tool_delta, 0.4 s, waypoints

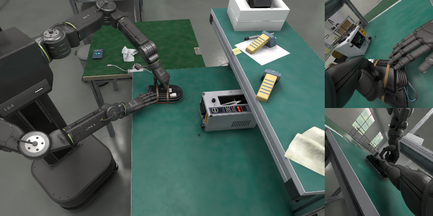R -104 792 663, 39 87 30, 70 -49 53, 25, tips 47 87 63, 22 120 81, 4 129 85, -15 122 82, -33 104 71. L -22 742 743, -7 100 5, -76 -8 65, 6, tips 14 -26 90, 15 -52 91, 6 -36 62, -8 -33 56, -18 -33 50. Camera 785, -1 77 64, 100 2 0

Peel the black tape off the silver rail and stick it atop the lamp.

R500501497501500500497t500500500i499495505m500498502r500500500l500500500 L499502493500500500501t500500500i499499502m500500500r500500500l500500500
